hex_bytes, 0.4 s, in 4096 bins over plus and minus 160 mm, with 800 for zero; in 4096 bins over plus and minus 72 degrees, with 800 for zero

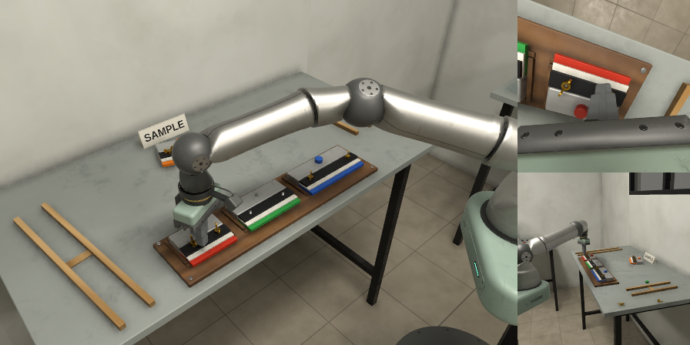R -122 704 685, -1 100 1, -43 0 -90, 0. Camera 768, 0 61 79, 100 0 0

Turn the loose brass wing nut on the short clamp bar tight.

6C88E47FD7DF7D6800FFF
